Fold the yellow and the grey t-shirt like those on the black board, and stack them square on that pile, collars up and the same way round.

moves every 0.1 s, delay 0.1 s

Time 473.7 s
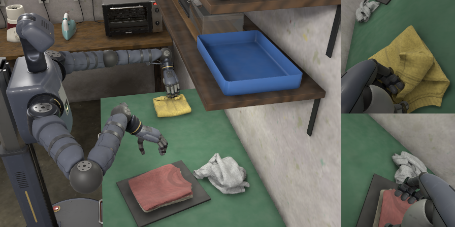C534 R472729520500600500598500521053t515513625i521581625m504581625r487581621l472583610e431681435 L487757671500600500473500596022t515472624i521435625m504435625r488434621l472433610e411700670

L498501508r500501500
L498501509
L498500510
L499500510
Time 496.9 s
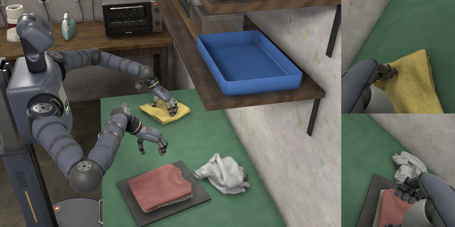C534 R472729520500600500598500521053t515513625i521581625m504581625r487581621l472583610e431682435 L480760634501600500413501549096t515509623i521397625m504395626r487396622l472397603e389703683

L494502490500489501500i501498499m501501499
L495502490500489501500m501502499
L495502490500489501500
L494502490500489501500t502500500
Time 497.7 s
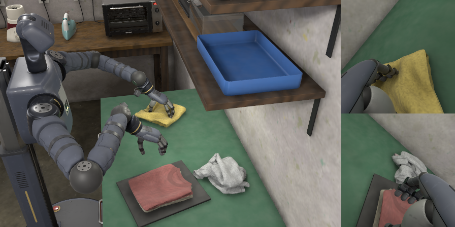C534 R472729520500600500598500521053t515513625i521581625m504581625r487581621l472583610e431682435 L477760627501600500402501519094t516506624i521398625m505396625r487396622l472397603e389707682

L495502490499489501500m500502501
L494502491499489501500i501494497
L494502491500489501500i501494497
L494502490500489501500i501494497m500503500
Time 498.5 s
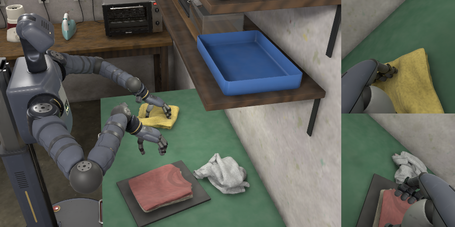C534 R472729520500600500598500521053t515513625i521581625m504581625r487581621l472583610e431682435 L473760620501600500401501486096t516506624i521394624m504395625r487395622l472397603e394713677

L496501494500494501500m500504501e506501496
L497502495500496501500r500501499
hold
L498502499500499501500
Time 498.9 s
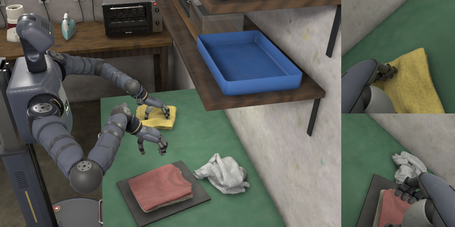C534 R472729520500600500598500521053t515513625i521581625m504581625r487581621l472583610e431682435 L472760617501600500403501477096t516506624i522394624m504396625r487396622l472397603e396714675

Lr500499501
hold
hold
Li500496498
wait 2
R501500507t500504500i500496500m500496500r500496500l500497500 L499498499t500494502i500502500m500506500r500503500l500503502
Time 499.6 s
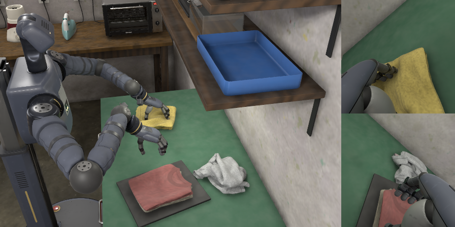C534 R472729520500600500598500521053t515513625i521581625m504581625r487581621l472583610e431682435 L472760617501600500403501476096t516506624i521394624m504396625r487395622l472397603e396715674

R502500516t500505500i500495500m500495500r500495500 L499493500t499486501i500512501m500512500r500511500l501509504
R503501525t500505500i500495500m500495500r500495500l500497500 L500487501t499488500i500513501m500512500r500511500
R504501530t500505500i500495500m500496500r500496500l500497500 L501483502t499493499i500510500m500512500r500511500l500507503
R505501533t500504499i500498500m500499500l500496500 L501484502t500493499i500510500m500512500r500511500l500509503
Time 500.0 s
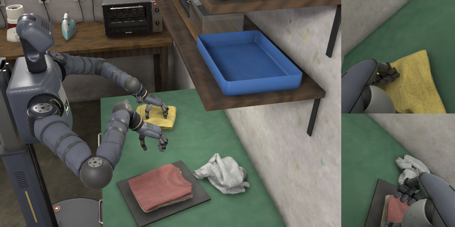C534 R473729528500600500598500521043t515518625i521576625m504576625r487576621l472580610e437683440 L472756617500600500403500476071t515493625i521407626m504408625r488406622l473405607e397714675

R505501533t500502500i500498500m500498500l500499500e528501532 L501487502t500488500i500511500m500512500r500511500l500516502
R505501533501500500500t500505499i500497500l500498500 L502489504499501500500t500488500i500511500m500512500r500511500l500515501
R506501533t500499500i499500500m500501500 L502491507t500491500i500511500m500505500r500512500l500510500
R506503533502501501500t500499500m500499500 L503492510499502499500t500498500i500505500m500505500r500505500
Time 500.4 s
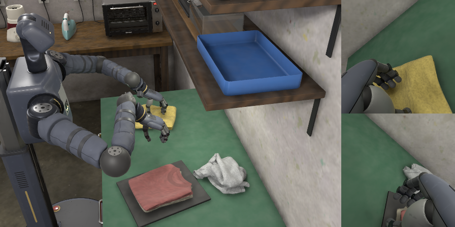C534 R475730542500600501598500521035t515522624i521572625m504573625r487574621l472577610e449684454 L472750619500600499403500477046t515482625i521419626m504423625r488420622l472422609e397711676

R507504532i500501500 L503492511498504500500t500498500i500505500m500503500r500505500
R508504532502501500500m500499500 L504493513498504500500t500496499i500504499
R508504532503502500500e513504528 L505493514498505500500t501484496i500510498m500505498
R507505532504502501500e511503527 L505494515498505500500t500496499i500503499m500502499
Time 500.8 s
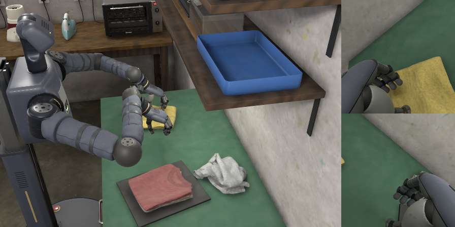C534 R478731557499600503598501519037t515521624i521573625m504573625r487574621l472576610e457687467 L474747624500600497402500482036t515478624i521427625m504426625r488426622l472424609e394708679

R507505532504502501500 L506494516497506500500t500504501i500499501m500500501
R508506531504502500500 L507494515497507499500i500496501m500498501
R508506531504502500500 L507495515497506499500t500506501
R507507531504502501500 L507497513496506500500
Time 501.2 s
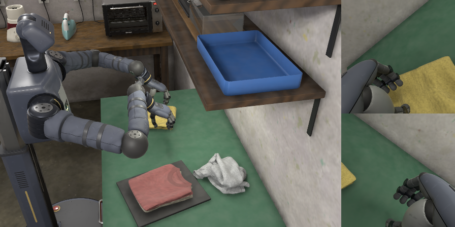C534 R481734571498600509599501516037t515521624i521573625m504573625r487574621l472576610e461689480 L477744630500600493400500491036t515478624i521427625m504427625r488426622l472424609e390705682

R507507531505502501500 L508497512496507501500
R507507530505502501500e503505525 L509498510497507501500
R507508529504502501500 L510499508497507501500
R507509529504502500500 L511501505496507501500
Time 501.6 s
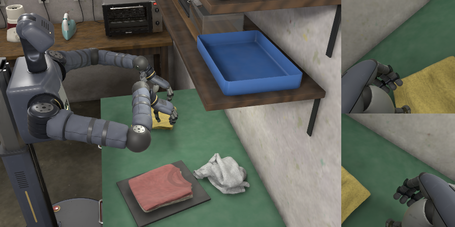C534 R484737585496599515599502514037t515521624i521573625m504573625r487574621l472576610e463692492 L480743635498599488400498502038t515480624i521427625m504427625r488426622l472424609e388703684

R506511529504501501500 L512502503495508501500
R506513529504501501500 L514504503495508501500
R506515528504502501500 L515507504495508501500
R505515525504502502500 L515508504495508502500
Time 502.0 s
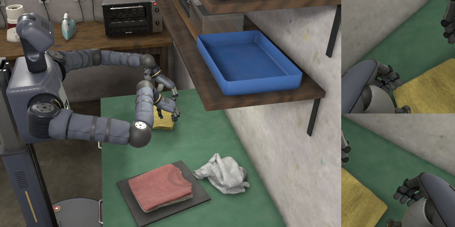C534 R487742598494598521599503511037t515521624i521573625m504573625r487574621l472576610e462696503 L486745637494598481401497514038t515480624i521427625m504427625r488426622l472424609e391703682

R504513521504501502500e498505517 L513508503495508502500
R503510515503501501500e498503512 L510506502496506502500e511501494
R502506510502501500500 L507504501498504501500
R500503505 L503502500
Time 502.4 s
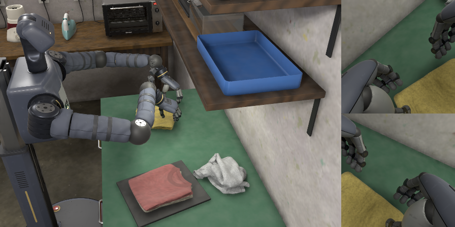C534 R488748607492596525599505510037t515521624i521573625m504573625r487574621l472576610e461699510 L491748638489596475403495525038t515480624i521427625m504427625r488426622l472424609e396705679

hold
L500500500500500500500
hold
hold
R501502499500501500500 L501501499
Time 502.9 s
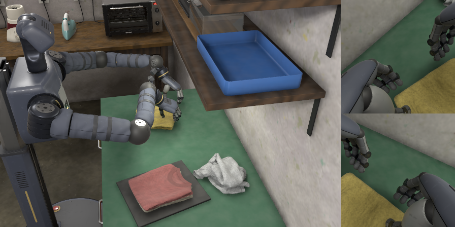C534 R488748608493596526599505510037t515521624i521573625m504573625r487574621l472576610e461700512 L491748638489596475404495526038t515480624i521427625m504427625r488426622l472424609e397705678

R501503498 L502503497500501500500
R502506497500502500500 L503506495500502500500
R503508497 L504508494500502500500
R502509497500502500500 L504509495
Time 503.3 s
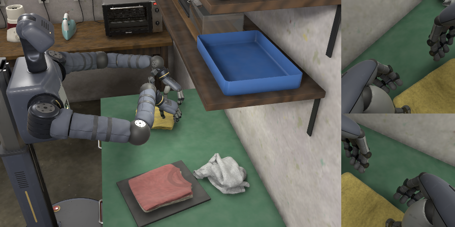C534 R489749607493596526600505508037t515521624i521573625m504573625r487574621l472576610e461701511 L492750637488596475404495527038t515480624i521427625m504427625r488426622l472424609e398706677

R501508498 L503509497500501500500
R501508499 L501509498
R500509499 L500509499
R499510500 L500510500
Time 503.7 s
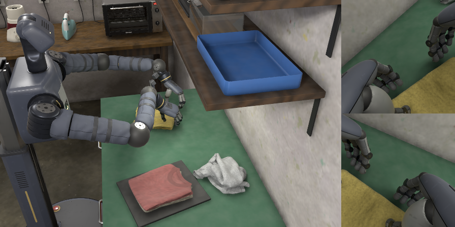C534 R490753606494596526600505506037t515521624i521573625m504573625r487574621l472576610e460703511 L494754635488596475404495529038t515480624i521427625m504427625r488426622l472424609e400707676

R500510500 L500510500
R500509500 L500509500
R500508500 L500508500
R500506500 L500506500
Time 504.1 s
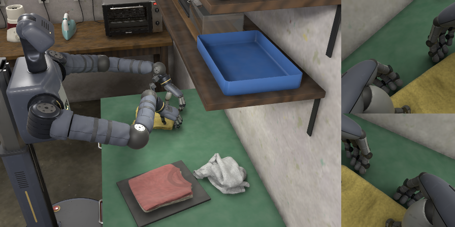C534 R490758606494596526600505506037t515521624i521573625m504573625r487574621l472576610e459705511 L494758635488596475404495529038t515480624i521427625m504427625r488426622l472424609e400709675

R500504500 L500504500
R500503500
hold
hold
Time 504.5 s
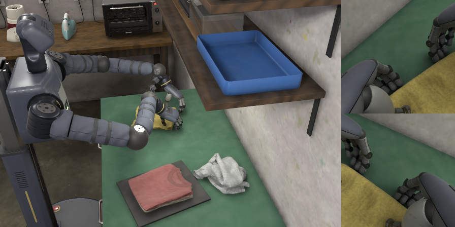C534 R490760606494596526600505506037t515521624i521573625m504573625r487574621l472576610e459706511 L494759635488596475404495529038t515479624i521427625m504427625r488426622l472424609e400710675

R499500500t500501500i500498500m500498500r500498500l500499500 L498502500t500497500i500502500m500502500r500503500l500502500
R497500500t500504500i500495500m500495500r500495500l500497500 L497502500t500495500i500505500m500505500r500506500l500504500
R497501500i500495500l500497500 L497501500
R497501501t500503500i500495500m500495500r500496500l500496500 L497501500t500496500i500505500m500505500r500506500l500504500
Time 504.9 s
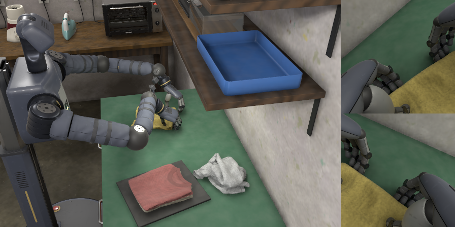C534 R489759606494596526600505506031t515524624i521570625m504570625r487570621l472574610e459706511 L493759635488596476404495529031t515476624i521430625m504430625r488430622l472427610e399710675

R497501501t500503500i500495500m500495500r500496500l500496500 L497502500t500496500i500505500m500505500r500506500l500505500
R497501501i500495500m500495500r500496500l500496500 L497502500i500505500m500505500r500506500l500505500
R497501501t500502501i500495500m500495500r500496500l500495500 L496501500t500496500i500505500m500505500r500506500l500505500
R497501501t500502501i500495500m500495500r500496500l500494500 L496502501t500496500i500505500m500505500r500506499l500506500
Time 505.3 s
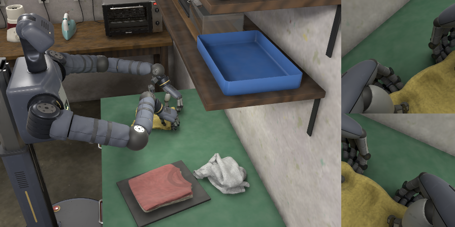C534 R488760606494596526600505506021t515528624i521564626m504564625r487566621l472569610e459707511 L492759635488596476404495529022t515473624i521436625m504436625r488438622l472433610e398710676

Rt500503501i500494500m500495500r500496500l500494500 L497502501t500496500i500505500m500505500r500506499l500506500
R498501500t500504500i500494500m500495500r500496500l500494500 L497502500t500496500i500505500m500505500r500506500l500506500
Rt500505500i500494500m500494500r500495500l500494500 Lt500496500i500506500m500505500r500505500l500506500
Rt500506500i500493500m500494500r500495500l501494500 Lt500495500i500506500m500506500r500505500l500506500
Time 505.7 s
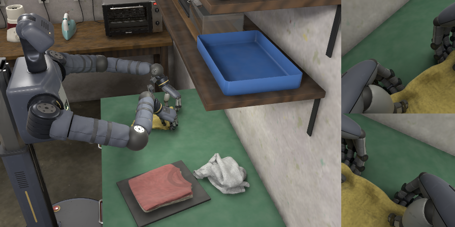C534 R487759606494596526600505506013t515531625i521559626m504559626r487561621l472562610e458707511 L491759636488596475404495529013t515469624i521441626m504441626r487444622l472440610e397710676

Ri500492499m500494499r500495500l501493500 Lt500495500i500507499m500506499r500506500l500506500
Rt500507499i500491498m500493499r500495500l500494499 Lt500494500i500508499m500507499r500506500l501506500
Rt500503499i500491498m500493499r500495500l500494499 Lt500498499i500507499m500507499r500505500l501506500
Ri499496499m500493499r500495500l500494500 Li500508498m500506499
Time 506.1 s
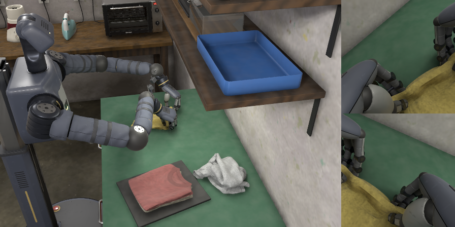C534 R487759606494596526600505506008t515532626i522554627m504555627r487554621l472554609e459707511 L491759636488596475404495529007t515468625i522446627m504446626r487450622l472448610e397710676

Rt501511497i499494498m500496498r500493500 Lt500495499i499506498
Rt502522494i498490496m501495497 Lt501484496i499507497m500504497
Rt503530489i498485493m501492495 Lt502474492i498511495m501505496
Rt503532488i498483493 Lt503468487i498516493m501508495
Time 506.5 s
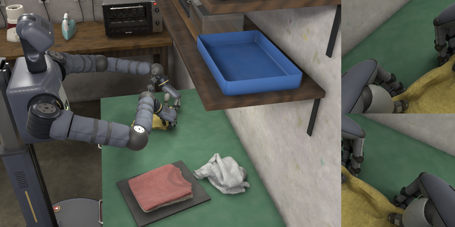C534 R487759606494596526600505506006t515533625i521553626m504553627r487548622l472549610e459707511 L491759636488596475404495529005t515468625i522448626m503448626r487452622l473451610e397710676

Lt503469488
Rt503530488
R500502500i501481493m501490495 L500502500t503471488
Rt503530488
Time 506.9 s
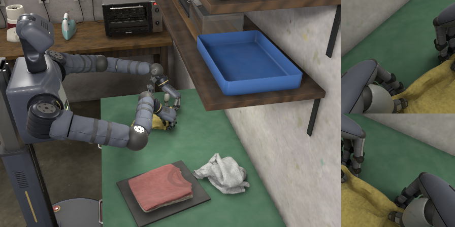C534 R487759606494596526600505506004t515535625i518554626m504554627r487548622l472549610e458707511 L491759636488596475404495529004t515466625i522447626m504447626r487452623l473451610e397710676

Ri501481492 Lt503470488
Rt503531487
hold
R500499500e501497500 L500499500
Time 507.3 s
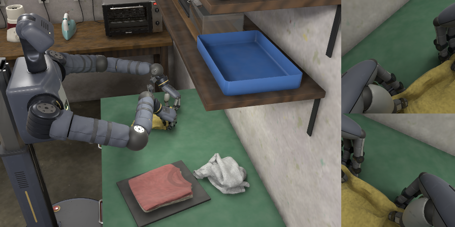C534 R487759606494596526600505506004t515535625i518554626m505553627r487548622l472549610e458707511 L491759636488596475404495529004t515466625i522447626m504447626r487452623l473451610e397710676

R500494500e502494499 L500495500
R499488500e503492500 L499488500
R498482500 L498482500500500499500
R497479500500500499500 L496479501
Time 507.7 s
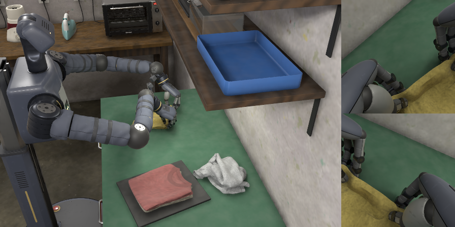C534 R486756606494596526600505506004t515535625i517554626m505553627r487547622l472549610e459705511 L490756636488596475404495529004t515466625i522447626m504447626r487452622l473451610e397709677

R497479500500500498500 L496478501500500499500
R496480501 L496479500500500499500
R495480501500500499500 L495481501500500499500
R493480501500500498500 L493481502500500498500e492490508
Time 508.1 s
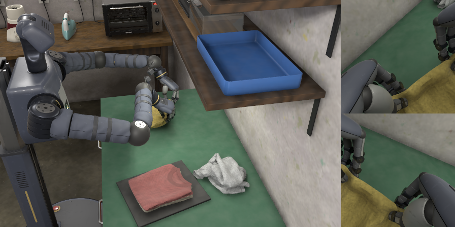C534 R485747607495596526600503506004t515535625i517554626m505553627r487547622l472549610e460701511 L489747636490596476404497529004t515466625i522447626m504447626r487452622l473451610e395706679

R492481502499500498500 L492480502499500498500
R491481502499499498500e503487502 L490481502499499498500
R491481502500499498500 L490481502
R491481501500499498500 L490481502500499498500
